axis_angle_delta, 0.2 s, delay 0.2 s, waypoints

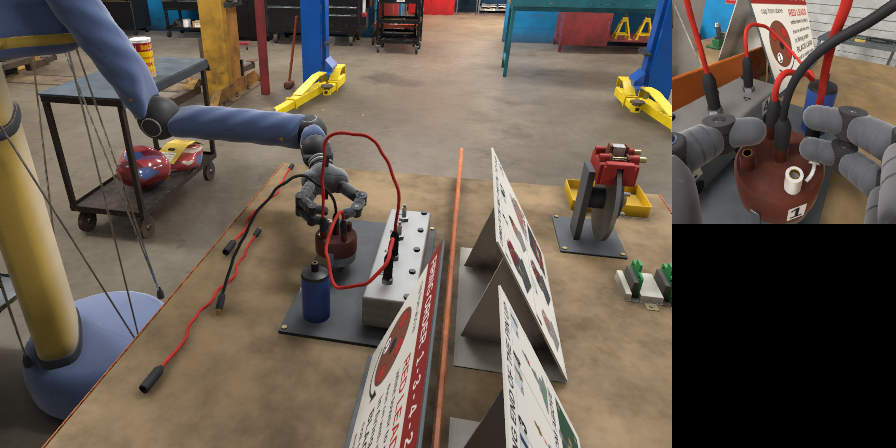R 588 -847 140, -22 -95 -23, -98 22 1, 29, tips 0 -27 159, 15 25 160, -15 25 160. Base. Camera 172 -1796 686, 35 80 -48, 91 -41 -1

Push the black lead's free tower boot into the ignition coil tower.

position: 0.7 3.3 1.1; rotation: -0.88 0.40 0.24 0.4; gripper: 3.2; thumb: 0.0 0.0 0.0; index: 0.0 0.2 0.0; middle: 0.0 0.2 0.0
base: 0.0 0.0 0.0
